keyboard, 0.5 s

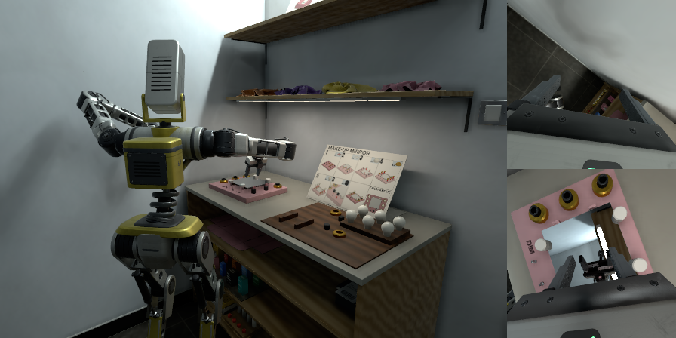R -11 403 1613, -24 88 41, 86 0 51, 63. L -566 325 1504, -30 94 16, 47 0 88, 110. Base. Camera 493, 0 22 97, 100 1 0

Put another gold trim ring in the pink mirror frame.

R> d82 f3 s89 k2 l1
